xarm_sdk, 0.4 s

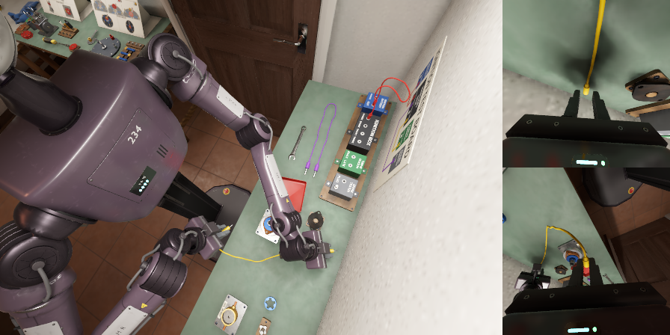R 266 -56 1034, 19 40 -90, -90 44 0, 10. L 592 36 889, 51 24 -82, -47 88 -3, 23. Base. Camera 489 -53 1759, -29 28 -91, 89 42 -16
right.set_servo_cartesian([266.5, -55.6, 1033.8, 179.8, 26.1, -116.0])
right.set_gripper_position(79)
left.set_servo_cartesian([591.9, 36.0, 889.4, -177.6, 34.4, -150.3])
left.set_gripper_position(179)
base.move(0.0, 0.0, 0.0)

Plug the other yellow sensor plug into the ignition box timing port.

right.set_servo_cartesian([266.2, -56.0, 1033.9, 179.8, 26.1, -116.0])
right.set_gripper_position(2)
left.set_servo_cartesian([593.0, 35.5, 875.7, -177.5, 34.4, -150.3])
base.move(0.0, 0.1, 0.0)
